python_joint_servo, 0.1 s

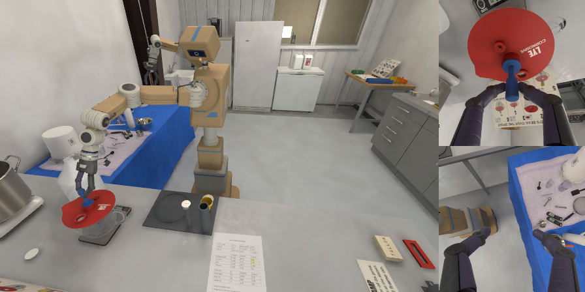R joints 122 23 -101 63 -84 37 154, 493 -186 428, 12 37 -92, 95 -32 0, 75, tips 0 -46 146, 0 45 147. L joints 100 20 103 68 50 2 155, 385 749 243, 18 48 -86, -93 36 0, 15, tips 0 16 145, 0 -15 146. Torso joints 646. Base. Camera -238 1173 807, 12 -82 -56, -99 -14 -1
right.servo_j([2.133, 0.405, -1.766, 1.102, -1.458, 0.643, 2.690])
right.gripper.move(0.075)
right.move_thumb(0.000, -0.046, 0.146)
right.move_index(0.000, 0.045, 0.147)
left.servo_j([1.747, 0.356, 1.791, 1.196, 0.867, 0.039, 2.711])
left.gripper.move(0.015)
left.move_thumb(0.000, 0.016, 0.145)
left.move_index(0.000, -0.015, 0.146)
torso.move(0.646)
base.move(0.000, 0.000, 0.000)

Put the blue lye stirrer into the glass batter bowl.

right.gripper.move(0.074)
left.gripper.move(0.000)
left.move_thumb(0.000, 0.001, 0.139)
left.move_index(0.000, 0.007, 0.135)
